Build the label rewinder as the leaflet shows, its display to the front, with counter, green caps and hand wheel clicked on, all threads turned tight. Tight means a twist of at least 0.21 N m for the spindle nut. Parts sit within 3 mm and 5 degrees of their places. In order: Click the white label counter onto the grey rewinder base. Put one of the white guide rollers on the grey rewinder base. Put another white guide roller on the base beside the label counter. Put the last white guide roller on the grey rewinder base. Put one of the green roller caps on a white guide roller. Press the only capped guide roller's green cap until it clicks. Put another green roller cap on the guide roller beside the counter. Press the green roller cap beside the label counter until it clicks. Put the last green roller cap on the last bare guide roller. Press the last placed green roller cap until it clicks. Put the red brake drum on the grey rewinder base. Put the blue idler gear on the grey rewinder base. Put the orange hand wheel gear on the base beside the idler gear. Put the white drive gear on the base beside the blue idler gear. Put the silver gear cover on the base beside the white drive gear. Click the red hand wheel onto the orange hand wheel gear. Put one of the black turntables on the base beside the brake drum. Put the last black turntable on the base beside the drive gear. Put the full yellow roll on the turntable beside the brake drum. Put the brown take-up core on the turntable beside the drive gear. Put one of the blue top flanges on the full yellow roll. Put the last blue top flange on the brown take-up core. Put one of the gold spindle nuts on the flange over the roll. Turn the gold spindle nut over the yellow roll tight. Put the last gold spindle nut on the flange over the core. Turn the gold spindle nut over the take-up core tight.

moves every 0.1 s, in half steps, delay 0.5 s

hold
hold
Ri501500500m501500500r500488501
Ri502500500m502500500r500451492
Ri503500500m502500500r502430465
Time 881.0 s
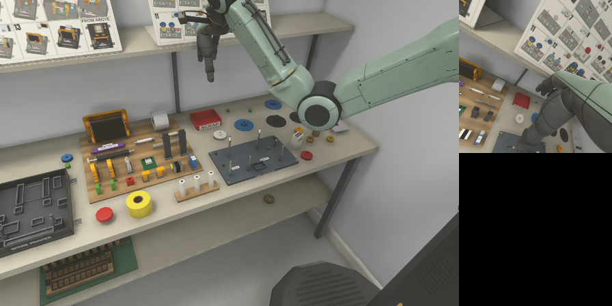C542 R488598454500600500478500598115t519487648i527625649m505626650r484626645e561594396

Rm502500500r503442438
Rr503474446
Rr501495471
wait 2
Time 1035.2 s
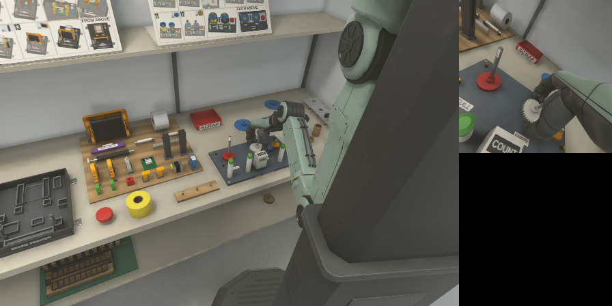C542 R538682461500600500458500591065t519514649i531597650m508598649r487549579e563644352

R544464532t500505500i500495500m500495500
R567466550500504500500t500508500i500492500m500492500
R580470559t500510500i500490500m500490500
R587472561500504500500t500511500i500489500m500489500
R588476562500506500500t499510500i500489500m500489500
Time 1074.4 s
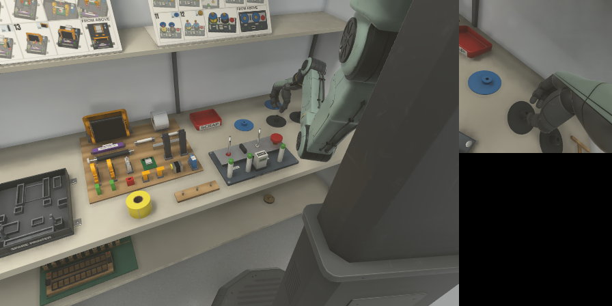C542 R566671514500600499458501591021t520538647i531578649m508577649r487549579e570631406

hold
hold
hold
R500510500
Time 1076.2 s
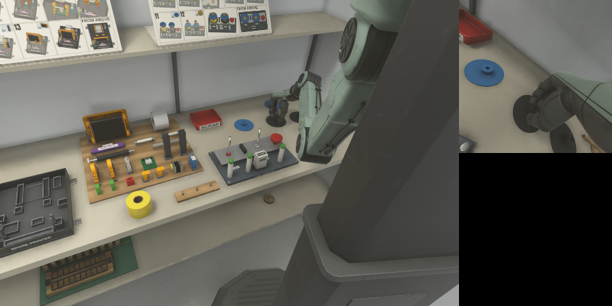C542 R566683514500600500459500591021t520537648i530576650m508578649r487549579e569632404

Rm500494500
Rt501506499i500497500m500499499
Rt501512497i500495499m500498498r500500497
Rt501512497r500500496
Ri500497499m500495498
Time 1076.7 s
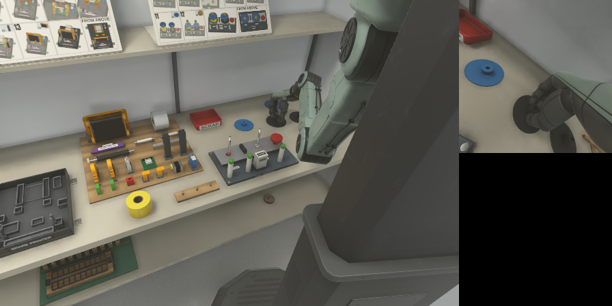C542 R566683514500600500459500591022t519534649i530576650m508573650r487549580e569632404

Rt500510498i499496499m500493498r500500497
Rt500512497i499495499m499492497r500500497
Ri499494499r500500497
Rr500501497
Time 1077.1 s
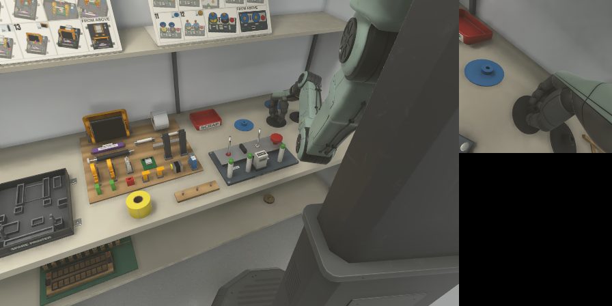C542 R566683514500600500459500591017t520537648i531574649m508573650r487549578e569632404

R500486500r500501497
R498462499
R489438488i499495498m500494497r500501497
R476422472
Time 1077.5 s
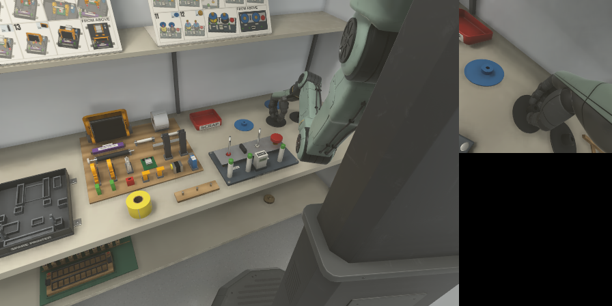C542 R566683514500600500459500591016t520538649i531574649m508572650r487549574e569632404

R461424454t500513496r500501498
R447438440t500515495i499494498m500493497r500501499
R437456428t500517495i499493498m500492497
R434468423t501517495i499492498m500491497
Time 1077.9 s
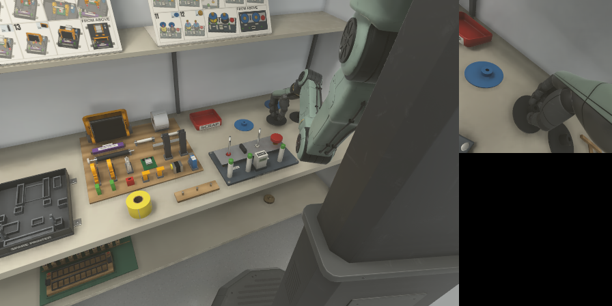C542 R565677514500600500459500591016t520538649i531573650m508572650r487550570e569632404

R432474422
R430474421m500491496
R431474420
R433476421
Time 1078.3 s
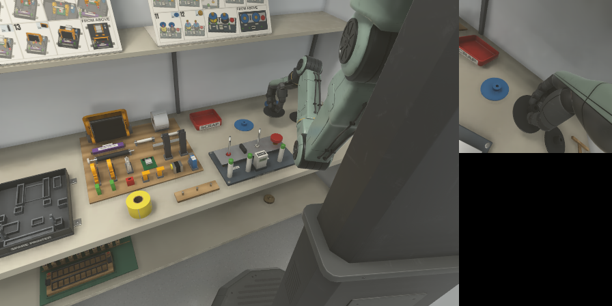C542 R556662503500600501459499591015t520538648i531573649m508572649r487551568e565636395

R430476421499498502500
R430478421
R433480421
R435486417
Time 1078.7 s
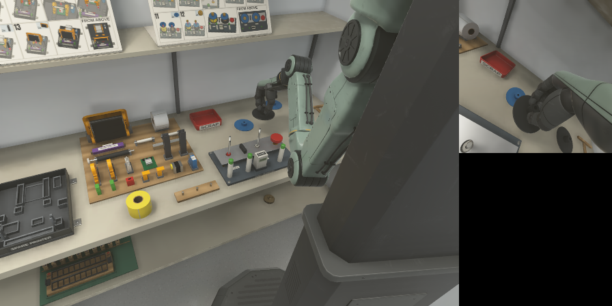C542 R541656486500600501459499591015t520539648i531573650m508572650r487551568e561640383

R439492420
R444498426
R456502441
R469510457
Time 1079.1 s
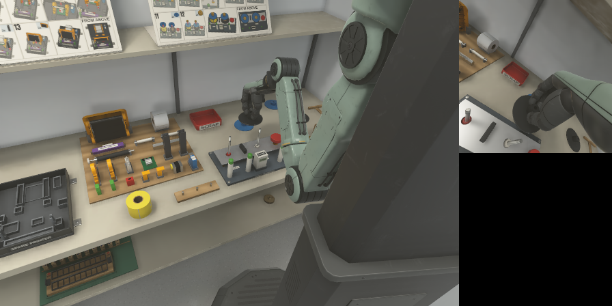C542 R528651471500600501459499591015t520539648i531573650m508572650r487551568e559642375

R482514476
R492514490
R499510497t500514496i498493498m499492497
R500504500t500511497i499495498m499494497r500501499
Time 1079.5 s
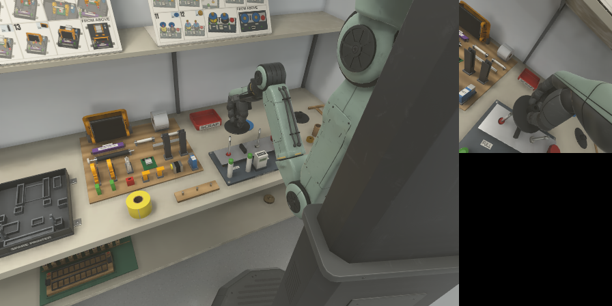C542 R515649454500600501459499591015t520539648i531573650m508572650r487551568e559643365

hold
hold
hold
hold
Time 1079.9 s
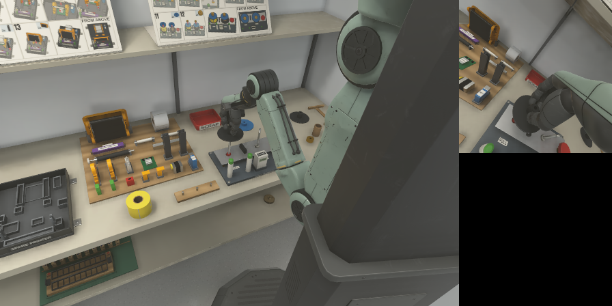C542 R510652447500600500458500591015t520539648i531573650m508572650r487551568e561644360

R500504500
R499508502
R499510502
R500512500
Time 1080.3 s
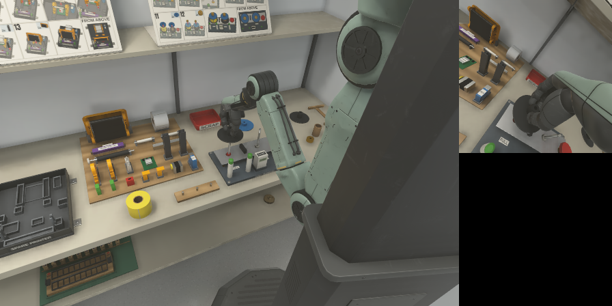C542 R510652447500600500458500591015t520538648i531573649m508572649r487552567e561644360

R501514498
R500512500
R500506500
hold
hold
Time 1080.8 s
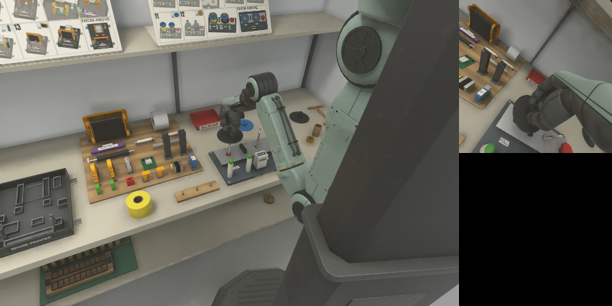C542 R510654448500600500458500591015t520538648i531573649m508572649r487552567e562644359

R500522500
R501546498
R501558498
R500558500t499513496i498493498m500493498
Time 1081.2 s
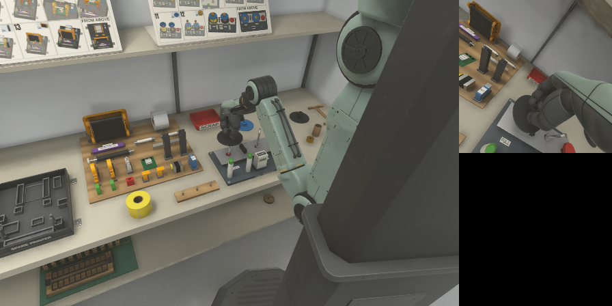C542 R510656448500600500458500591015t520538648i531573649m508572649r487552567e562644358

R500552500t500515495i498492497m500492497
R500542500t500517495i498491497
R500528500m500491496
R500514500t500511497i499494498m500494497
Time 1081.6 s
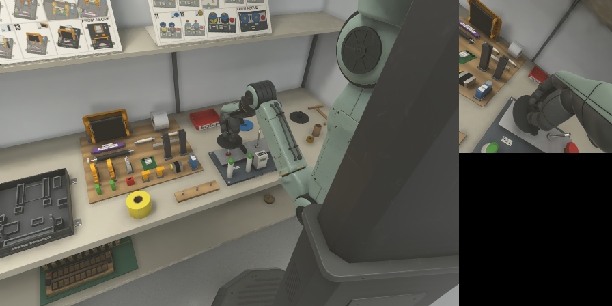C542 R510663447500600500458500591015t520538648i531573649m508572649r487552567e564644354

hold
hold
Rm500494498
hold
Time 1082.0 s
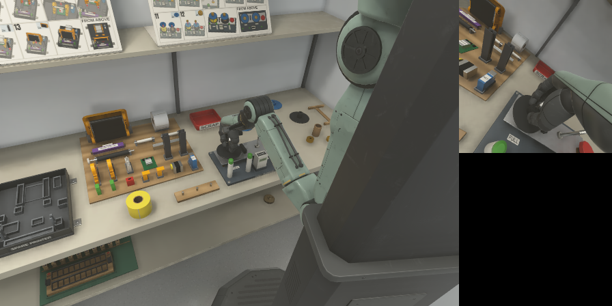C542 R510673447500600500458500591015t519538648i530573649m508572650r487552567e566643350

R500500500t500509498i499496499m500496499
Rt500503499i500499499m500498499
Rt500499500i500501500m500500499
hold
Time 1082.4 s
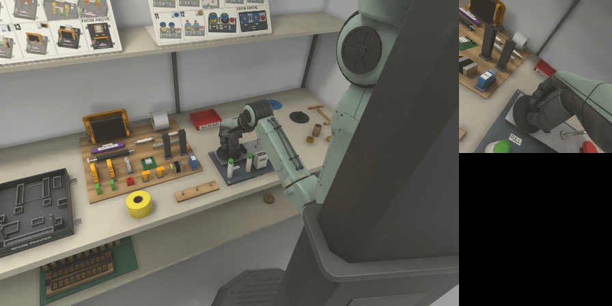C542 R510675447500600500458500591016t519538648i530573649m508572649r487552567e566643350

Ri500501500m500501500
Rt500499500i500501500m500501500
Rt500497500i500503500m500503500
Rt500494500i500507500m500508500r500498504
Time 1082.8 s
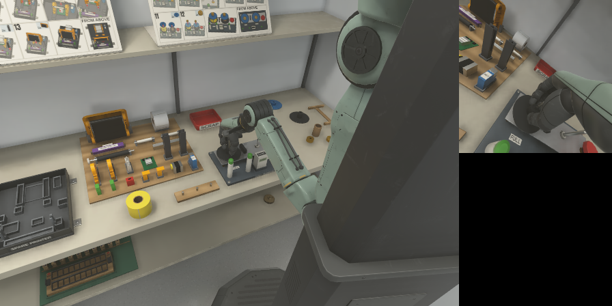C542 R510675447500600500458500591018t519537649i531574649m508573650r487552567e566643350

Rt501496500m500507500r500498506
Ri500503501m500504500r500499506
Rr500499507
Rr500499506
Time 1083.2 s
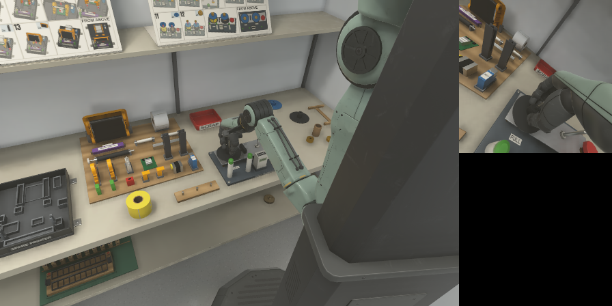C542 R510675447500600500458500591021t519535649i531576649m508575650r487552567e566643350

Rr500498505
hold
hold
R502474501
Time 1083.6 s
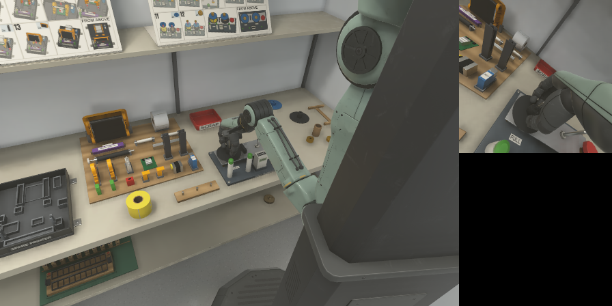C542 R510675447500600500458500591031t519531649i531581650m508581650r487550574e566643350

R508448506t500501500i500499500m500499500
R524432521
R545430538498502499500
R562442554
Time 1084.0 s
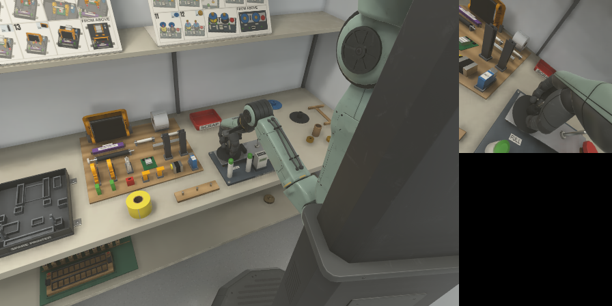C542 R510675447500600500458500591031t519531649i531581650m508581650r487548579e566643350

R573458564498502499500
R579470568500504500500
R582478568
R582484568
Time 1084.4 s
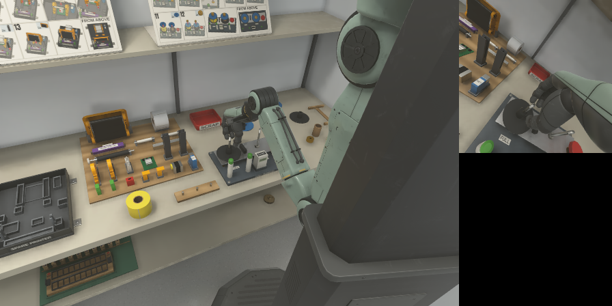C542 R515661452500600500459499591030t519532649i531580650m508580650r487548579e563644356

R581490569499504497500
R580498574
R580504574
R579514573501504498500
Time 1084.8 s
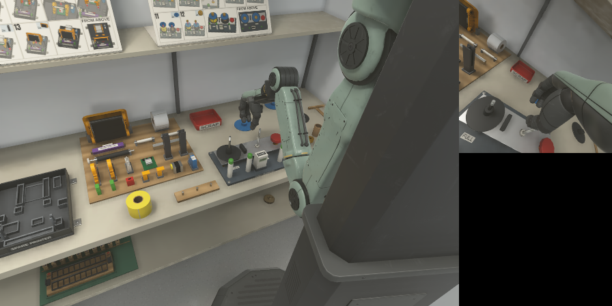C542 R532654466499600500461500592030t519532649i531580650m508580650r487548579e560643369

R574522572
R574528572
R574528572503504499500
R574528572
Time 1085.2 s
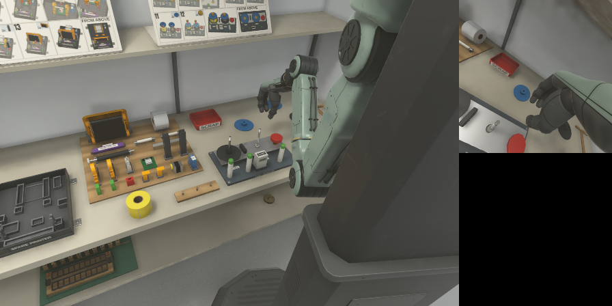C542 R550653482500600499462501592030t519532649i531580650m508580650r487548579e563640383

R574528572
R576528573501504498500
R573528571
R568526568
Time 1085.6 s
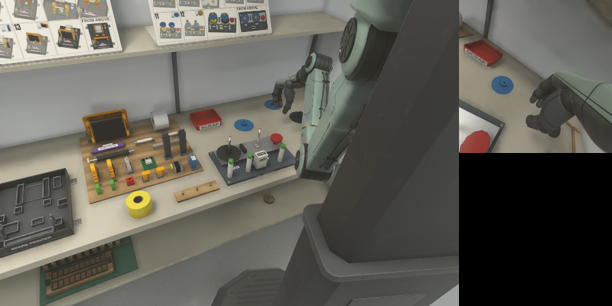C542 R567659498500600499464501593029t519532649i531580650m508580650r487548579e569636395

R559524559503502499500
R541526543
R525528524501502498500
R508524510
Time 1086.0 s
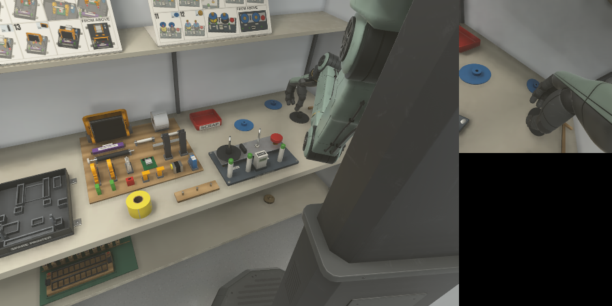C542 R582664512500600499466501594029t519532649i531580650m508580650r487548579e575631405

R501516503
hold
hold
hold
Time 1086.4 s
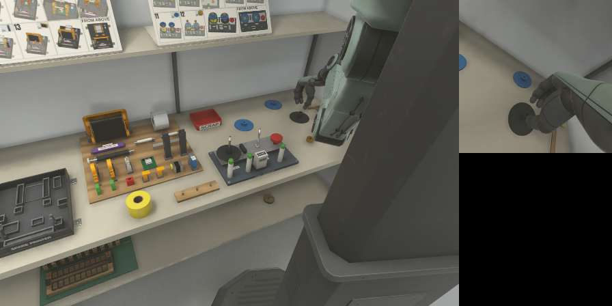C542 R594670523499600499467501594029t519532649i531580650m508580650r487548579e582623416

hold
hold
R498510499
R498520499503502499500
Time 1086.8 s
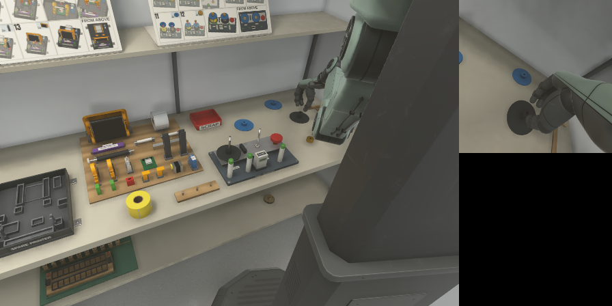C542 R595673524500600499467501594029t519532649i531580650m508580650r487548579e582623416

R498528499
R498532499
R500530500
R500526500t500501500i500498500m500499500
R500518500t500502500
R500512500t501508498i500495499m500497499r500501498
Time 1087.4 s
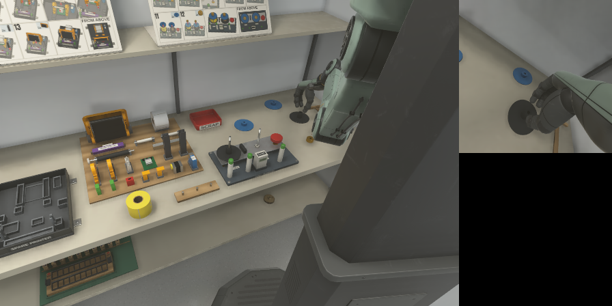C542 R595676524500600500468500595029t519532649i531580650m508580650r487548579e582624415

Rt500502500i500499500m500499500r500500501
R500502500t500505499i500497499m500498499r500500499
Rt500510498i499494499m500495499r500500497
Rt501517495i499491497m500492497
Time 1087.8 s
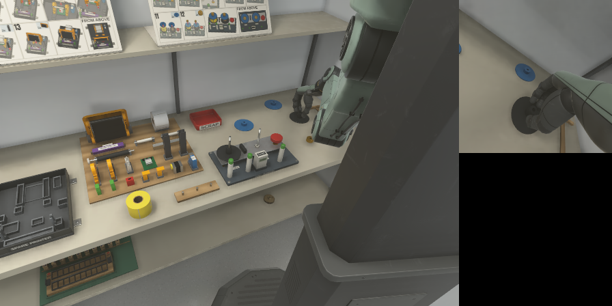C542 R594682524500600500468500595028t520532649i531579650m508580650r487548579e581624415

Rt501514496r500500496
Rt502511497i499492498m500495499r500500497
Rt502508498i499494499m500496499r500500497
Rr500501497
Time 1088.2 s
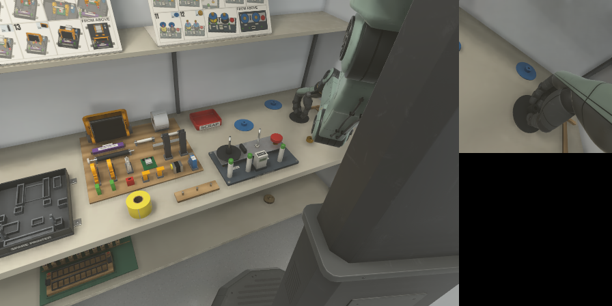C542 R595683524500600501468500595020t520537648i531576649m508577649r487548579e581624415

Rr500501497
R498496499t501510498m500495499r500501497
R491480492
R482462480i499493498r500501498
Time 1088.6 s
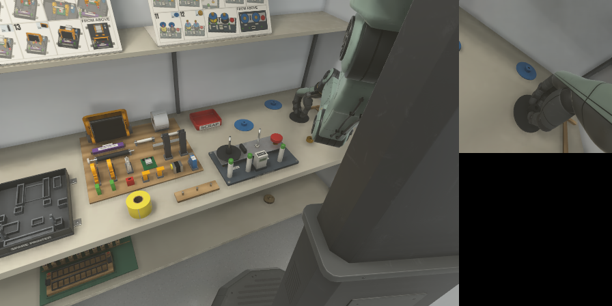C542 R595683524500600501468500595016t519540647i531574649m508575649r487549574e581624415

R467452463
R454450447t502513496i499492498m499494498r500501498
R445454436t502516495m499493497r500501499
R437454428t502517494i498491497
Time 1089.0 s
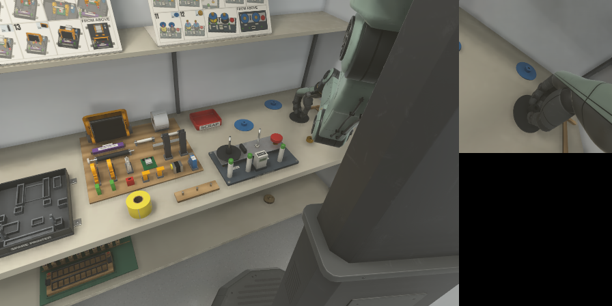C542 R594682524500600500468500595016t520539648i531574650m508575649r487550570e581625414

R434456423t502516495m500493497
R432458422t502517495i498490497m500492497
R432460422
R432462422
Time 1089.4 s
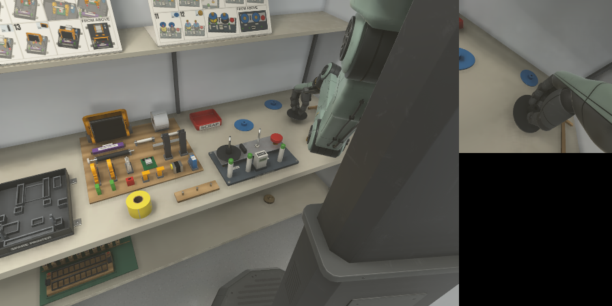C542 R586672514500600501468499595016t520539648i531573650m508574649r487551568e575632404

R432464422496498502500
R430464421
R430468421
R430472421497500501500
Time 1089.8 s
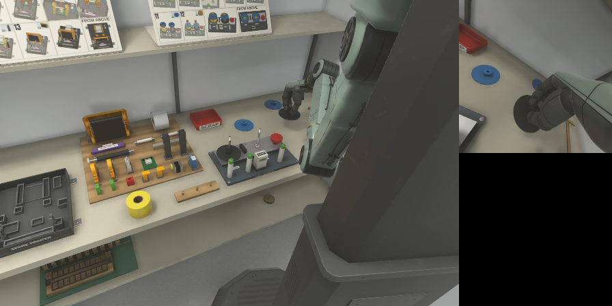C542 R571662498501600502468499595015t520540648i531573650m508574649r487551567e569638390

R431478424
R436484430
R449494444
R464504461
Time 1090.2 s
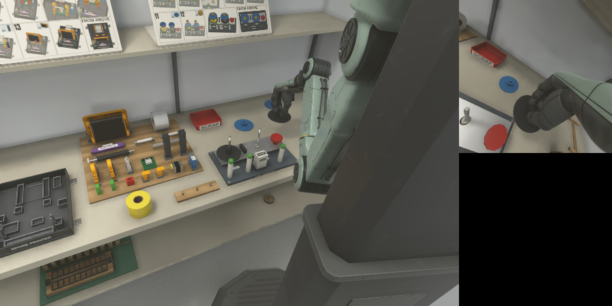C542 R558655483500600501467499595015t520540648i531573650m508574649r487551567e565641381

R479512478
R491512492t502516495
R498510499t501511497i499493498m500494498
hold
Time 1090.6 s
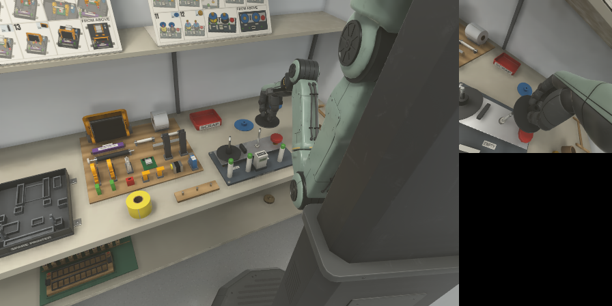C542 R543650466500600501468500595015t520540648i531573650m508574649r487551567e561643369

hold
hold
hold
R501504498
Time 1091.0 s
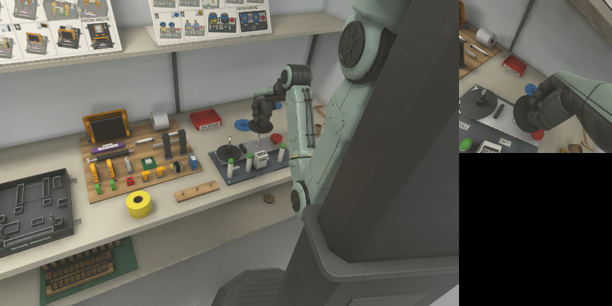C542 R538652460500600500468500595015t520540648i531573650m508574649r487551567e561644363

R501510498
R501512498
R500512500
R500512500
R500512500
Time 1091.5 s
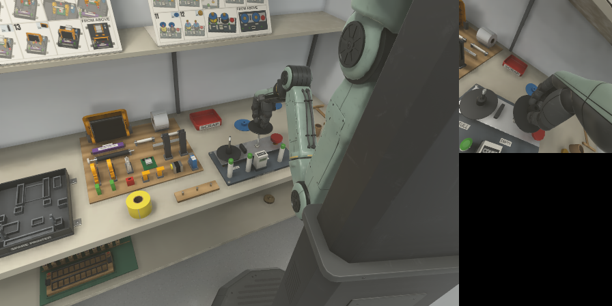C542 R538652460500600500467500595015t520539648i531573650m508574649r487551567e561644363

hold
hold
hold
R498522499
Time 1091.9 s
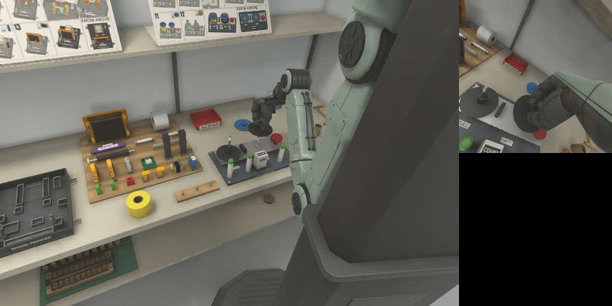C542 R538655460500600500467500595015t520539648i531573650m508574649r487551567e562644361

R498546499
R501558498
R501558498t502514496i498492498
R500552500t503516495i498491497m500492497
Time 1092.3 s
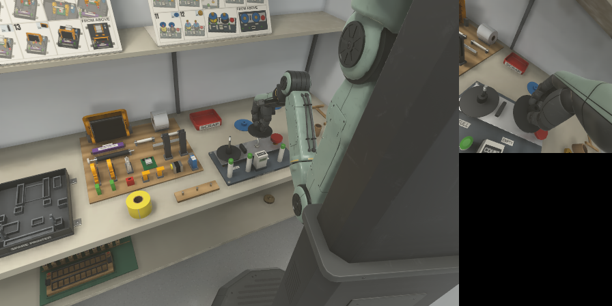C542 R538656460500600500467500595015t520539648i531573650m508574649r487551567e562644361

R500542500t503518495i498490497
R501528498
R500514500t501512497i499493498m500495498
R500506500m500494498
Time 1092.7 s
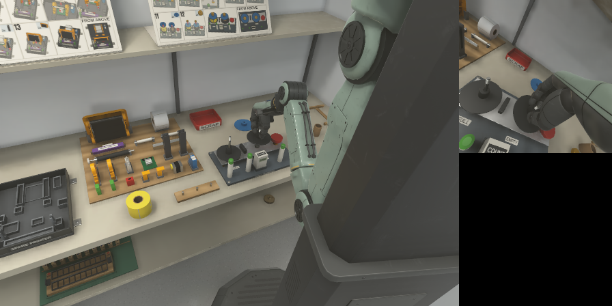C542 R538668460500600500467500595015t520539648i531573650m508574649r487551567e562644355

hold
Rt501514495i498492497m500493497
Rt502516495i498491497
Rt501513496i499493498m500494498
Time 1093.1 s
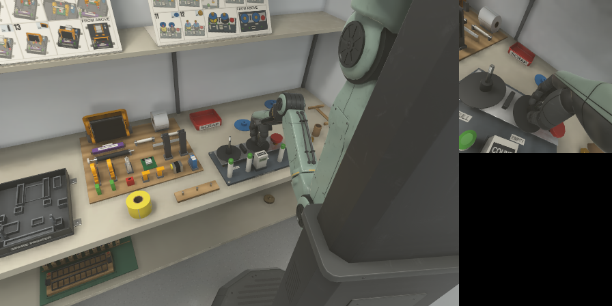C542 R538674460500600500467500595015t520540649i531573650m508574649r487551567e563644352

Rt500504499i500498499m500498499
Rt500499500i500501500m500501500
hold
Rt500499500i500501500m500501500
Rt500499500i500501500m500501500
Rt500497500i500503500m500503500
Rt500493500i499508500m500507500r500499503
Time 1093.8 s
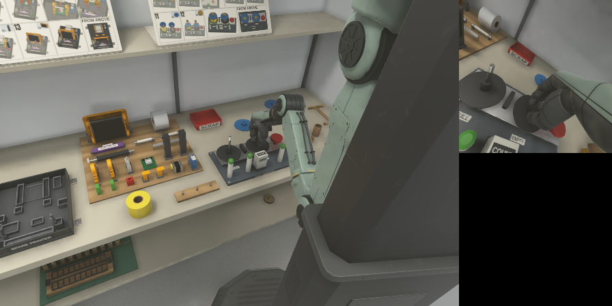C542 R538674460500600500467500595018t520538649i531574650m508575649r487551567e563644352

Rt500494500i499506500m500507500r500497507
Rt500497500i500503500m500503500r500497508
Rm500499500r500499507
Rr500500505
hold
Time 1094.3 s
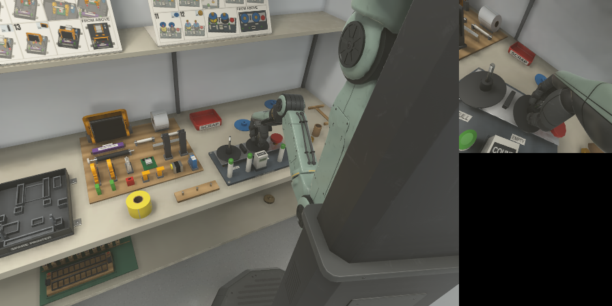C542 R538675460500600500467500595021t520537649i531576650m508577649r487551567e563644352

Rr500500502
hold
R500496500
R496480499500498500500
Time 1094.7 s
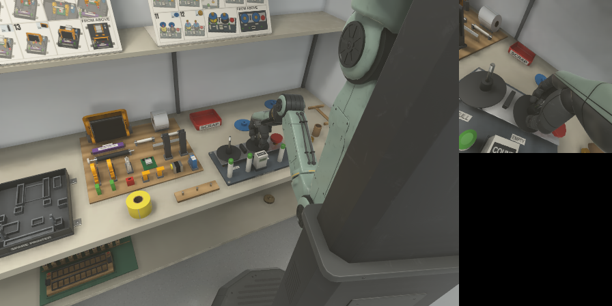C542 R538675460500600500467500595031t520531649i531581650m508582649r487549577e563644352

R484462499500496500500t500498500i500502500m500502500
R456460497500494500500t500494500i500505500m500506500
R428466492500490500500t500491500i500508500m500509500
R409476484500486500500t500490500i500510500m500510500
R402482477500486500500t500489500i500511500m500511500
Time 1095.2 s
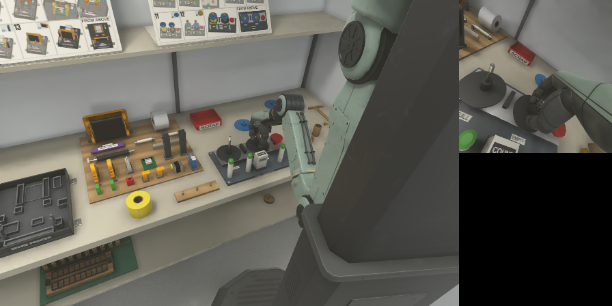C542 R538674460500600500467500595031t520531649i531581650m508581649r487549579e563644353

R404488464499486502500t500489500i500511500m500511500
R409492453499486502500t500489500i500511500m500511500
R413494443499486502500t500492500i500508500
R417496437499484502500t500495500
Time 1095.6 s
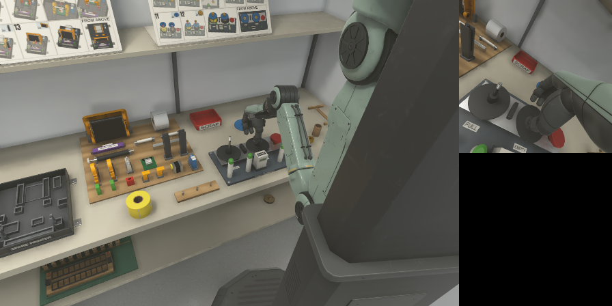C542 R527666459500600500462500592045t520524649i531588650m508588649r487549579e562644357

R421498432499484502500
R423498428499486502500
R424500427499486502500
R427500426499484502500
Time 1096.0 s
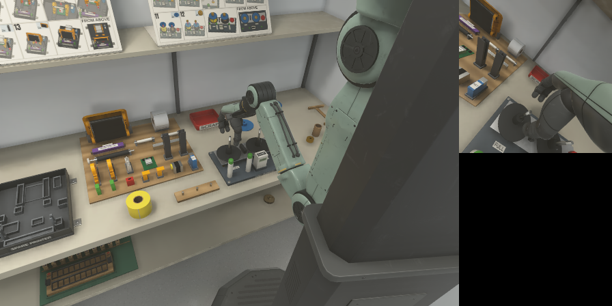C542 R506663450501600500452500588072t520511649i531602650m508602649r487549579e562644358

R427500426499484502500
R427500426499486502500
R427500426499486502500
R426500428499486502500
